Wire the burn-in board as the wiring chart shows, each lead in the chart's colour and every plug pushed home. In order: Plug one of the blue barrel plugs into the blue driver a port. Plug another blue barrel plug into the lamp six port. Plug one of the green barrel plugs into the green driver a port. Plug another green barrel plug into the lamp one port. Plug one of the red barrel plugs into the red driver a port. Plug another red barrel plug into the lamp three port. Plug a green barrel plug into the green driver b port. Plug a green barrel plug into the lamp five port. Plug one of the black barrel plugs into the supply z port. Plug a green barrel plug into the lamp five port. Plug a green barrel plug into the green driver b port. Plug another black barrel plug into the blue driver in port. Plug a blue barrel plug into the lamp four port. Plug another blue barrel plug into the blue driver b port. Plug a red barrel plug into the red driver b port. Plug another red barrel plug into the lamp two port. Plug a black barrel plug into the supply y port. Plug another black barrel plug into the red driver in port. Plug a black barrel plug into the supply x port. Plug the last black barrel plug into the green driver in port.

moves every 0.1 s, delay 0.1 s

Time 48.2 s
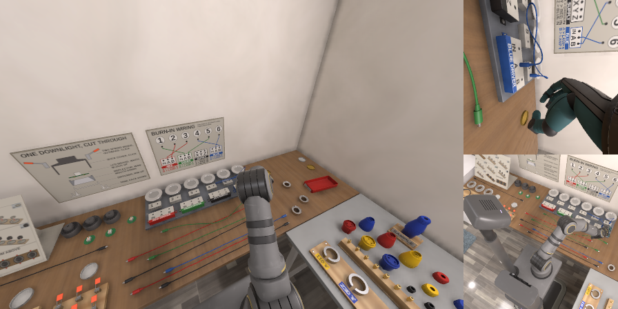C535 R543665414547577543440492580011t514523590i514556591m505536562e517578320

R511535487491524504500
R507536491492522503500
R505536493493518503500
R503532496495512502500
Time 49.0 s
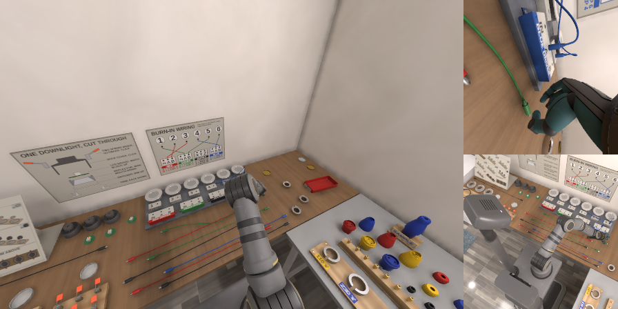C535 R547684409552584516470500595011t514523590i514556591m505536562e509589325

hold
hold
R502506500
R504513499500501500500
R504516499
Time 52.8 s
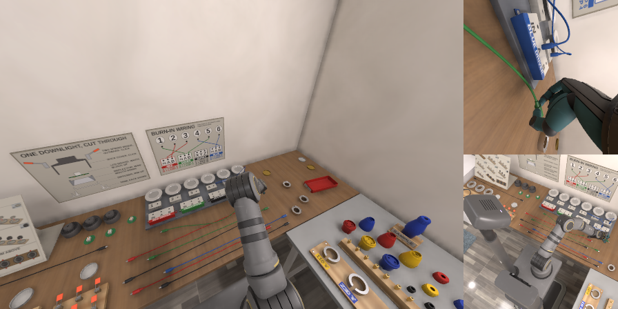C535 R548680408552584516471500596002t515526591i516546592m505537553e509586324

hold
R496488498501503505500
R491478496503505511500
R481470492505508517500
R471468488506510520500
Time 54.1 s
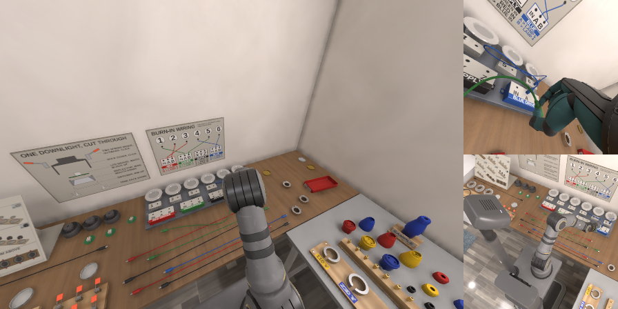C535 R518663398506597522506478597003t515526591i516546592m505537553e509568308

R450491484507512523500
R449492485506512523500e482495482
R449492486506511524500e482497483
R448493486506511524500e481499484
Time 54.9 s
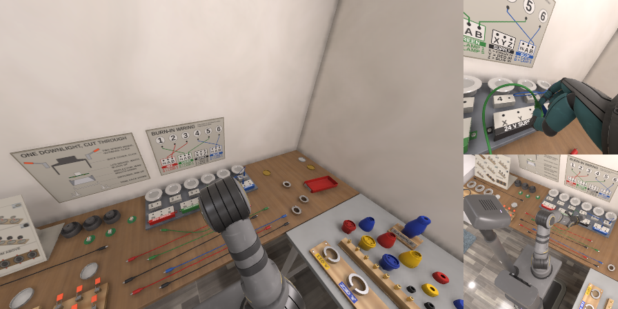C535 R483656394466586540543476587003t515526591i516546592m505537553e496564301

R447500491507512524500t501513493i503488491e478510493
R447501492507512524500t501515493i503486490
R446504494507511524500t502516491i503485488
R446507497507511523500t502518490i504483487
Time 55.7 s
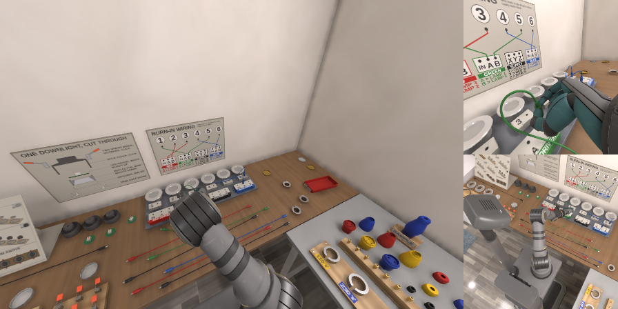C535 R449659392444557561570492571002t514527591i516546592m505537553e480575299

R482531506
R491526504t502516491i503485488
R497517502t502512494i503488491m500501499
R499509501t501508496i501491494
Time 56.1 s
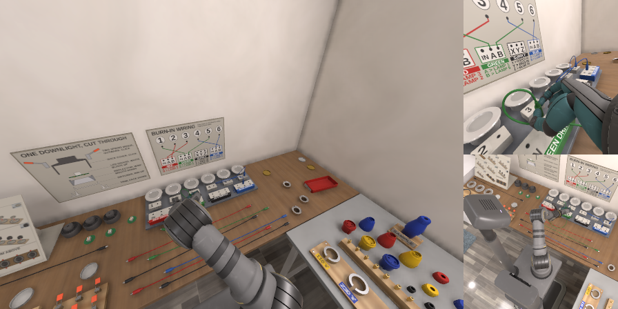C535 R443668394443554562571494570002t514527591i516546592m505537553e474584303

Ri502491494
hold
Rt502508497
hold
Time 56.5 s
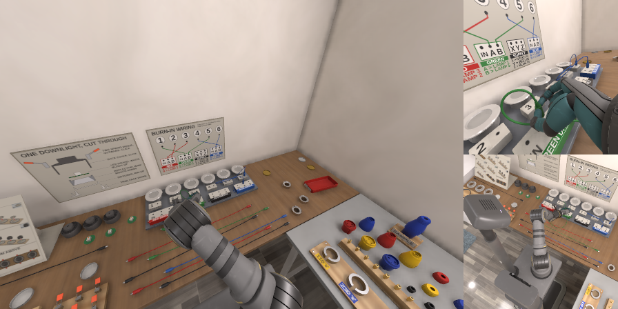C535 R442670394443554562571494570003t513526590i516546592m505538552e474586303

hold
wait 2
R502500501
hold
hold
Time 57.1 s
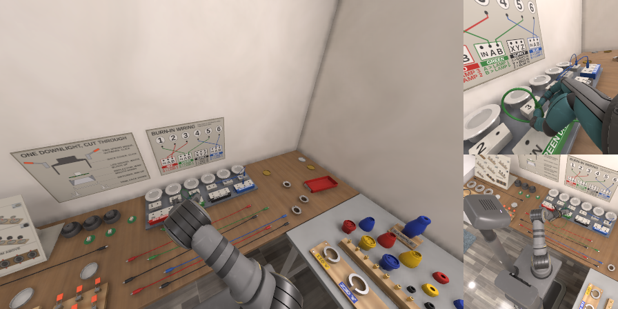C535 R442670394443554562571494570003t514526591i516545592m505538552e474586303

hold
hold
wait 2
R500503499500500504500
R500506499500500508500
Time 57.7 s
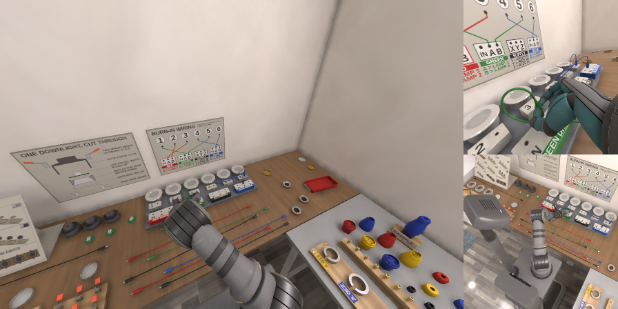C535 R443670394443554562571494570003t514526590i516545591m505538552e474586303

R500508499
R500507499
R500506500
R500505500500500501500
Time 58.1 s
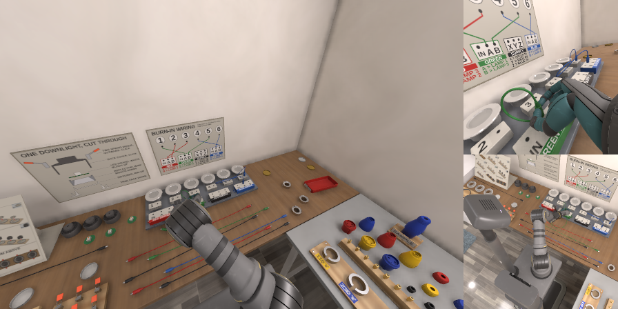C535 R442672393440550562571499570003t514526590i516545591m505538552e474588305

R501505500
R501504500
R501503500
Rt502509496
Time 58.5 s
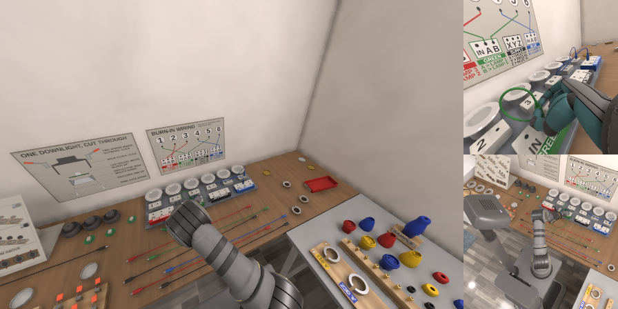C535 R442674393439550562571499570003t514526591i516545591m505538552e473589305

Rt502511495i502489493
Rt502513494i503488492
Rt502515493i503486490
Rt502517492i503485489
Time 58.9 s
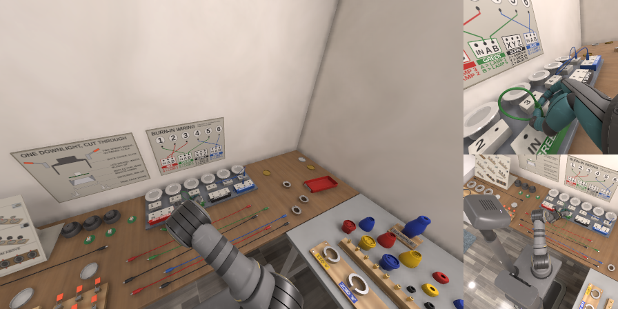C535 R442674393439550562571499570003t514526591i516545591m505538552e473589305

Rt503518490i504484487
Rt503521488i504482485
R500501500500500497500t503521487i504481484
R499502500501500495500
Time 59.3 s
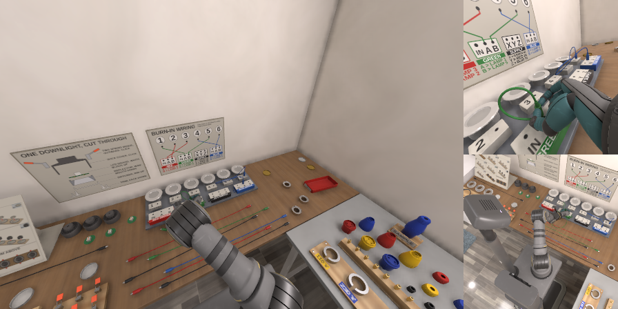C535 R442674393439550562571499570003t514526591i516545592m505538552e473589305

R499503500i504481484
R499505500
R500507500
R500508500
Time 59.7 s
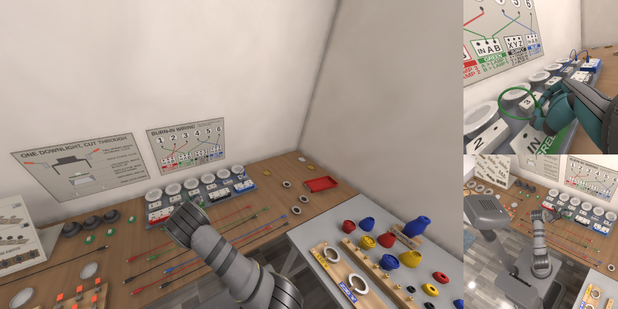C535 R442674393442551563571496570003t515527591i516546592m505538552e472590305

R499509500
R499510500
R499511500
R499511499
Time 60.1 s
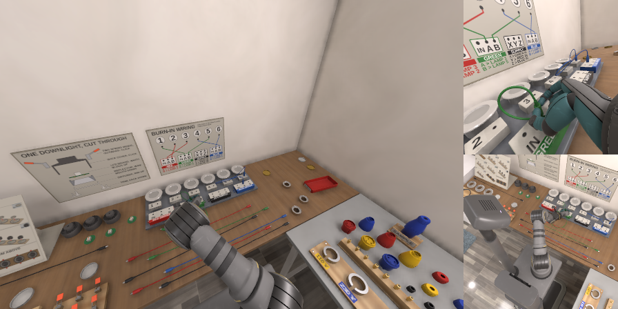C535 R442675394442551563571495570003t516527591i516546592m505538552e472591305

R499510499
hold
R499502499
R499500499
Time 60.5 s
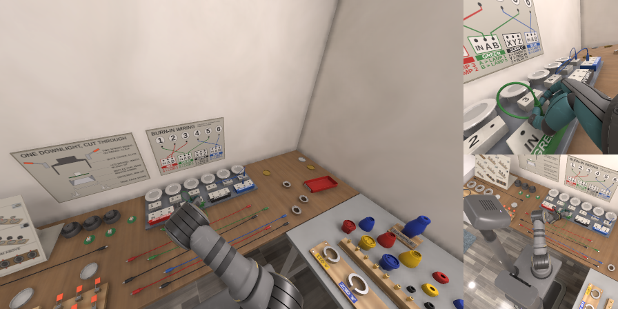C535 R444678390441551563571495570002t517527590i516546592m505538552e474594302

hold
hold
hold
R499500499t500518490i504482485
R500500499t499509496i501491494
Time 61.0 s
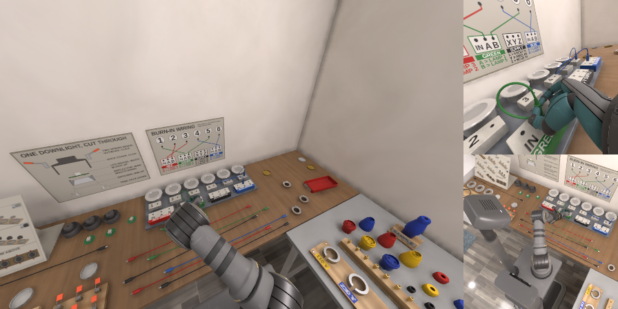C535 R442677394442552563571495570002t517527590i516546592m505538552e472592305

Rt500499500i500499500
R501498499i499501500
R504491495t500498500i497502500e500491493
R507482489500499500500t500497500i499502499
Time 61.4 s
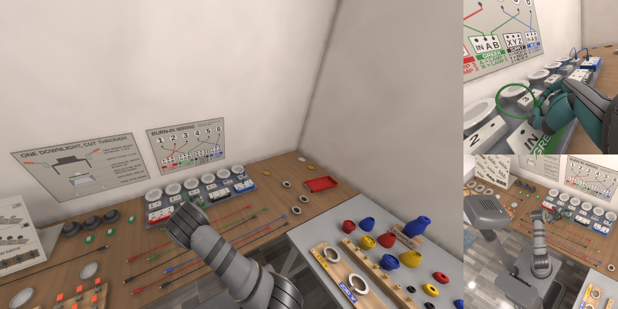C535 R442676393442552563571496570004t517526590i517547592m505538552e472591305

R507473483499494498500t500496500i499503499
R504469479499488495500t498496500i498508499m500499504
R499469477498483493500t498499500m500499505
R493471476498479492500i499505500m500498507
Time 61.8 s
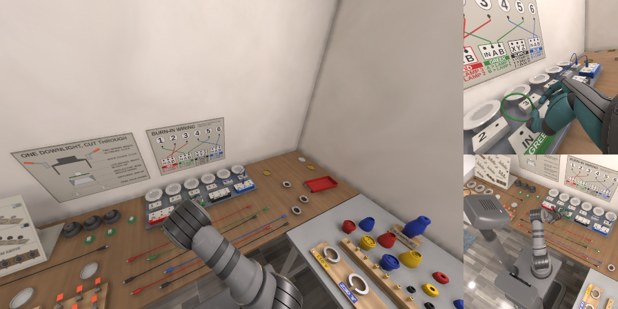C535 R444669388439554558566494575011t517522590i515553591m505538554e474584302

R487474476497478491500t499501500m500499506
R482477475497477491500t499501500m500500505
R478482475497476491500
R475486474497476491500
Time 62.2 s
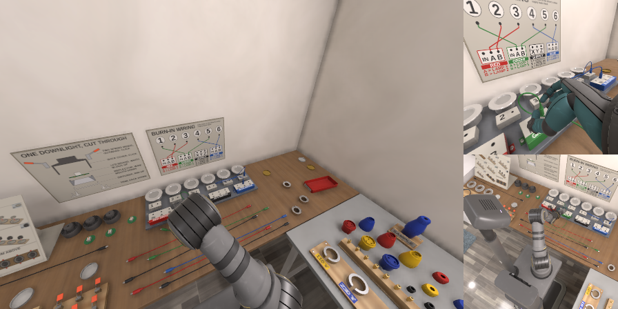C535 R439661380433561541546491588011t515523590i515556591m505537561e480574298

R474491474497476491500
R473495474497476491500
R473501474497476491500
R473506475497476491500
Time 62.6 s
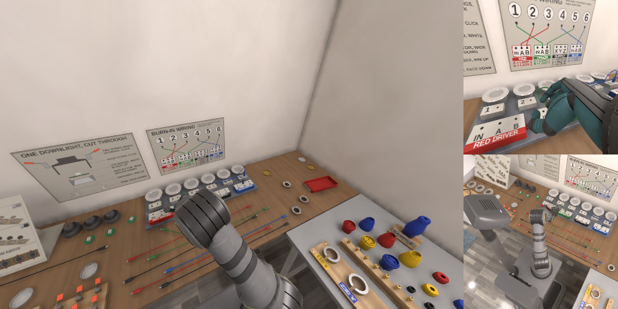C535 R431659371431569522521491597011t515523590i515556591m505537562e485569296

R474512475497476491500
R476517476497477491500
R479522479498477491500
R483527481497476491500
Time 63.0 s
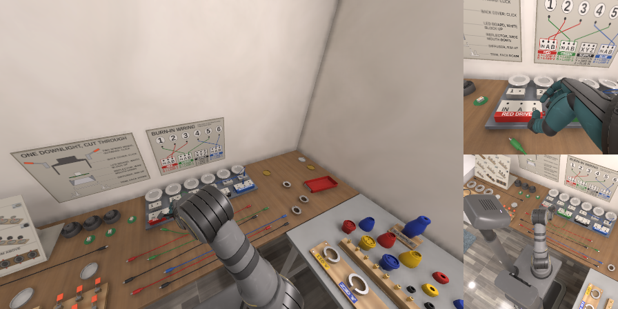C535 R423663362435576502495493600011t515523590i515556591m505537562e487569298

R486531485497476491500
R490534488497477491500
R493535492498480493500
R495534494498485494500
